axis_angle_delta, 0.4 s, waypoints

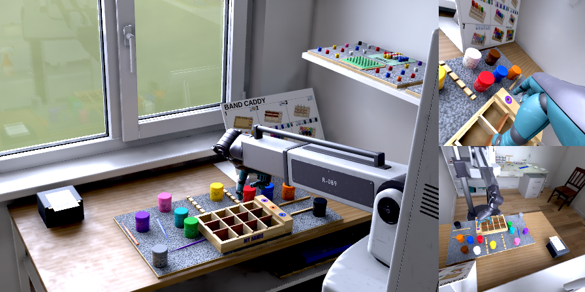R 678 -215 108, 0 0 -100, -7 -100 0, 53, tips 15 -2 122, 16 95 121, 6 37 87, -9 31 78, -18 32 70. Base. Camera -386 1012 1000, 64 -65 -41, -70 -71 3

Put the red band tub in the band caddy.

position: 6.7 -6.4 -1.4; rotation: 0.00 -0.01 1.00 17.5; gripper: 3.4; thumb: 0.0 1.1 0.0; index: 0.0 -1.0 0.1; middle: 0.0 0.0 0.1; ring: 0.0 0.0 -0.1; little: 0.0 0.0 0.1
base: 0.0 0.0 0.0
